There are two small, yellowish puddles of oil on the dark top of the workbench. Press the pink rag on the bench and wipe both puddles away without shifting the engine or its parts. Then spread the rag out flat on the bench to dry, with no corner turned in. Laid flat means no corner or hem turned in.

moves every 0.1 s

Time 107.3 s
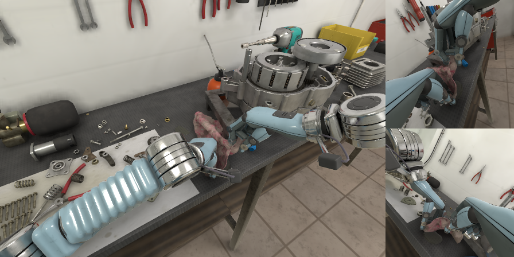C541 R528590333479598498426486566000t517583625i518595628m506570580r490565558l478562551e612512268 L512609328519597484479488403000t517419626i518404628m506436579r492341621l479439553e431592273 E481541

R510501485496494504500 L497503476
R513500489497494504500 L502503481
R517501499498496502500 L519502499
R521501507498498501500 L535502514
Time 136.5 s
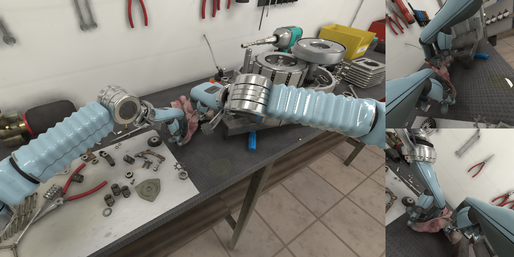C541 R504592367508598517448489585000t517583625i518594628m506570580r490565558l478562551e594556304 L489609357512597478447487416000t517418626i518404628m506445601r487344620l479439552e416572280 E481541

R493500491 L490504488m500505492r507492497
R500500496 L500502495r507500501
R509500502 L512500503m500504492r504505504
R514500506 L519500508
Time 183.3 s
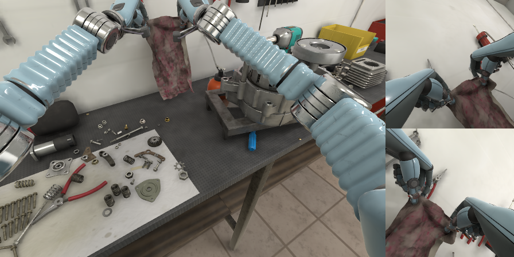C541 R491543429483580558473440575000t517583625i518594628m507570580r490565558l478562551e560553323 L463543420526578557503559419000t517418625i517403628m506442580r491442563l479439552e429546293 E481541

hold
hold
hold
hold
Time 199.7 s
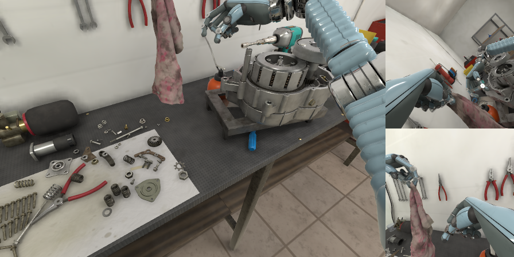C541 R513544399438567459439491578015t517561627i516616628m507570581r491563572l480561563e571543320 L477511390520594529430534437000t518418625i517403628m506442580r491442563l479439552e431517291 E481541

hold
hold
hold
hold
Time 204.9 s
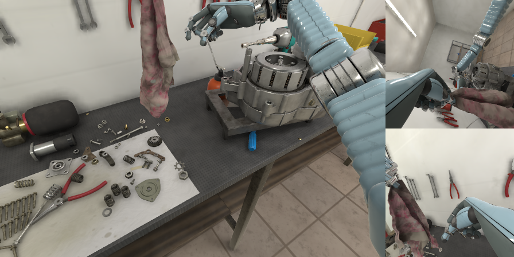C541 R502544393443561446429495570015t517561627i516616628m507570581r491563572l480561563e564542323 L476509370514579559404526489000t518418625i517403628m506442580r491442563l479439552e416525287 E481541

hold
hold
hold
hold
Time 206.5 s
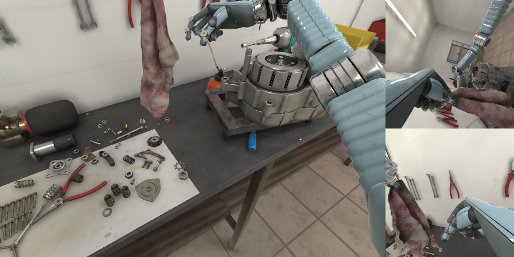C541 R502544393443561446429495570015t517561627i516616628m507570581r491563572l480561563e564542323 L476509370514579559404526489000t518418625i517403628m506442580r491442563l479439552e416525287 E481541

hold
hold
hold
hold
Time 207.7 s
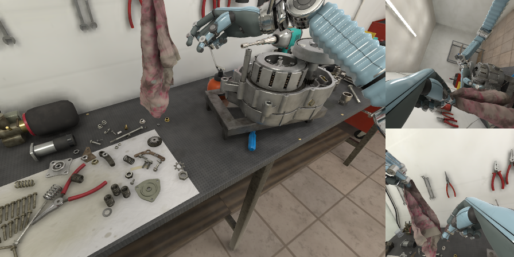C541 R501544378429558460449497586011t517564627i516612628m507570581r490563571l480561562e589550309 L476509370515579559404526489000t518418625i517403628m506442580r491442563l479439552e415525287 E481541

R491499471497512501500t499500500i500498500m500499499r500500499l501500500
R487501476498509501500t499502499i500501500m500499500r500500501
R485502481498506501500t499501500i500498500m500499499r500500499
R484502486498504501500t499502500i500501500m500499500r499500500l500500501
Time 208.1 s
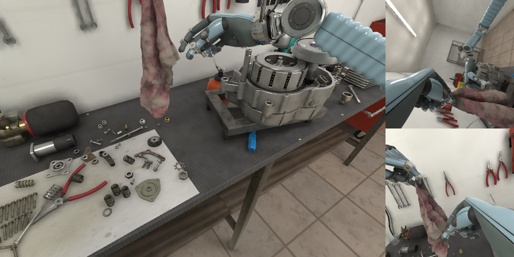C541 R495544369424556468461500592010t517564627i516612628m507570581r491563572l480561562e598546301 L475509370514579559404526489000t518418625i517403628m506442580r491442563l479439552e415525287 E481541

R484502489499503501500t499502500
R486502492
R488500494l501500500
R491501496
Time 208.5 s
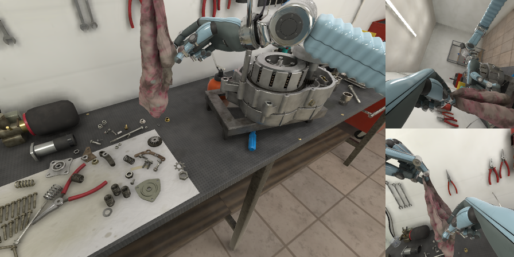C541 R489545365423556469463500593010t517565627i516613628m507570581r490563572l479560563e597545302 L475509370514579559404526489000t518418625i517403628m506442580r491442563l479439552e415525287 E481541

R494501497
hold
hold
hold
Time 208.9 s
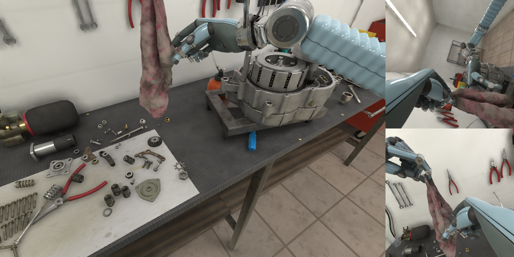C541 R488545365423556469463500593010t517565627i516613628m507570581r490563572l479560563e597545303 L476509370514579559404526489000t518418625i517403628m506442580r491442563l479439552e415525287 E481541

hold
hold
R500500500
hold
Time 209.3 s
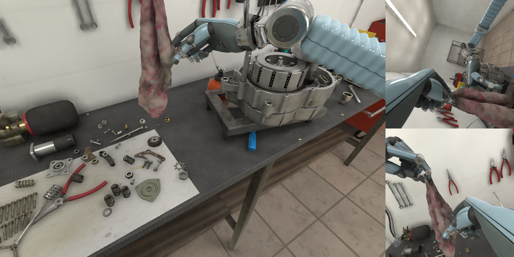C541 R488545365423556469463500593010t517565627i516613628m507570581r490563572l479560563e597545303 L476509370514579559404526489000t518418625i517403628m506442580r491442563l479439552e415525287 E481541

hold
hold
hold
hold
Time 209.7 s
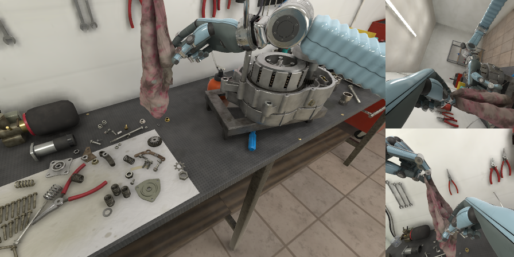C541 R488545365423556469463500593010t517565627i516613628m507570581r490563572l479560563e597545303 L476509370514579559404526489000t518418625i517403628m506442580r491442563l479439552e415525287 E481541

Rt499500500i500498500
Rt499503499i500495500
hold
Ri500495500
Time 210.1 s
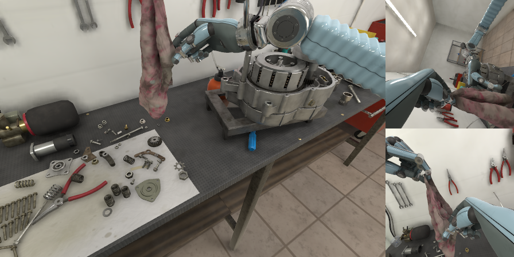C541 R488545365423556469463500593007t517566627i516609628m507570581r490563572l479560563e597545303 L476509370514579559404526489000t518418625i517403628m506442580r491442563l479439552e415525287 E481541

Rt499504502i500495500
Rt499505500i500495500
Rt499506499i500495500
Rt499504498i500495499
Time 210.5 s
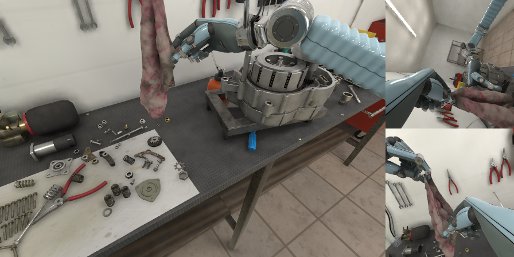C541 R488545365423556469463500593000t517570627i517605628m507569581r490563572l479560563e597545303 L476509370514579559404526489000t518418625i517403628m506442580r491442563l479439552e415525287 E481541

Ri500495500
Ri500495500
Ri501495500
Ri501494500
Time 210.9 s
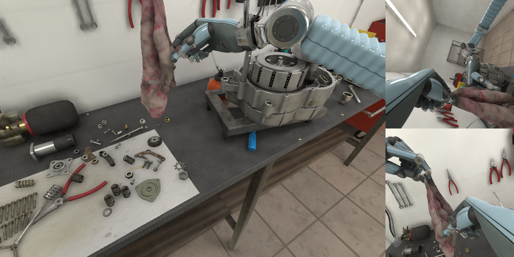C541 R488545365423556469463500593000t518575627i517602628m506568582r490563572l479560563e597545303 L476509370514579559404526489000t518418625i517403628m506442580r491442563l479439552e415525287 E481541

Rt499498501
Rt498493502i500494500
Rt498494502i500494500
hold
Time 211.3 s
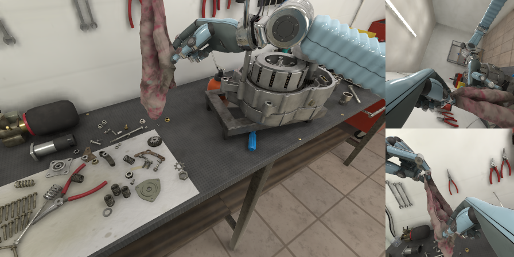C541 R488545365423556469463500593000t518570628i518597628m507568582r490563572l479560563e597545303 L476509370514579559404526489000t518418625i517403628m506442580r491442563l479439552e415525287 E481541

Ri501494500
Ri501494500
Ri501494499
Rt499505498i501494498r500500499l501500499
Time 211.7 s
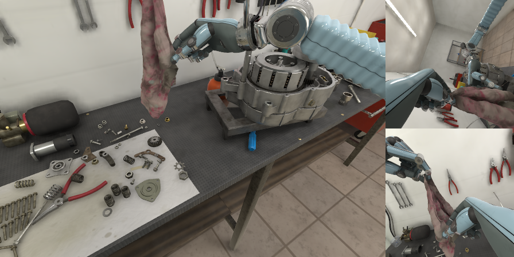C541 R488545365423556469463500593000t518570628i519592628m507568582r490563572l479560563e597545303 L476509370514579559404526489000t518418625i517403628m506442580r491442563l479439552e415525287 E481541

Rt500513494i502487495m501500497r500500496l501500497
Rt500518491i503481491m501499496l501500496
Rt500519491i504479491m501499496r500500496
Rt500518492i503480492m500499496r500500496l501500496
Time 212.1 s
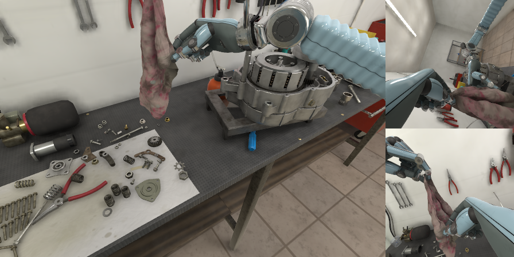C541 R488545365423556469463500593000t518574626i519589626m507568579r490562568l479561559e597545303 L476509370514579559404526489000t518418625i517403628m506442580r491442563l479439552e415525287 E481541

Rt500518493m500499496r500500496
Rm500499496r500500496l501500497
Ri503481492m500499496r500500496l501500497
Rm500499496r500500496l501500497
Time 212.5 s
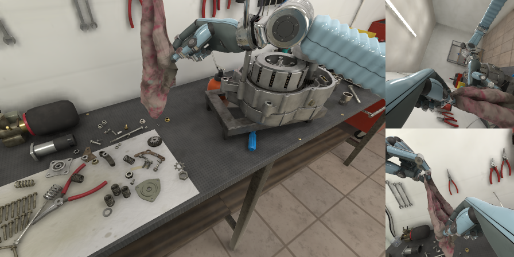C541 R488545365423556469463500593000t518574626i519589626m507568576r491562563l479561555e597545303 L476509370514579559404526489000t518418625i517403628m506442580r491442563l479439552e415525287 E481541

Rm500499496r500500496l500500497
Rm500499496l500501497
Rm500499496r499501498
Rm500499496r499502498l500501498
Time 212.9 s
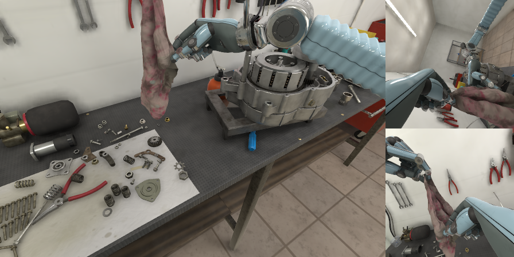C541 R488545365423556469463500593000t518574626i519589626m507568573r491562560l478562552e597545303 L476509370514579559404526489000t518418625i517403628m506442580r491442563l479439552e415525287 E481541

Rm500500496
Rm500500496
Rm500500496r500502499
Rm500500496
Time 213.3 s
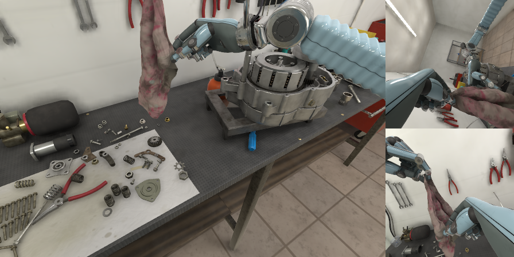C541 R488545365423556469463500593000t518574626i519589626m507568569r490564558l478562551e597545303 L476509370514579559404526489000t518418625i517403628m506442580r491442563l479439552e415525287 E481541

hold
hold
hold
hold
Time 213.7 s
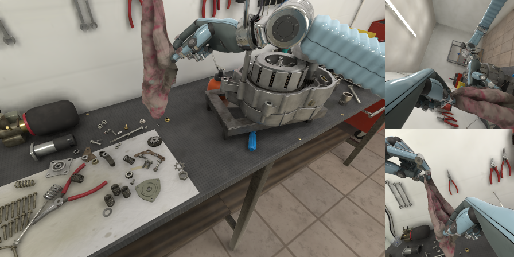C541 R488545365423556469463500593000t518574626i519589626m507569567r491564558l478562551e597545303 L476509370514579559404526489000t518418625i517403628m506442580r491442563l479439552e415525287 E481541

hold
hold
hold
hold
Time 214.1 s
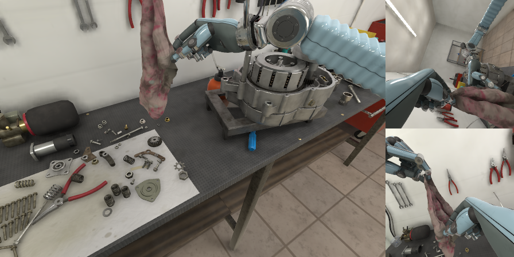C541 R488545365423556469463500593000t518574626i519589626m507569567r491564558l478562551e597545303 L476509370514579559404526489000t518418625i517403628m506442580r491442563l479439552e415525287 E481541

hold
hold
hold
hold
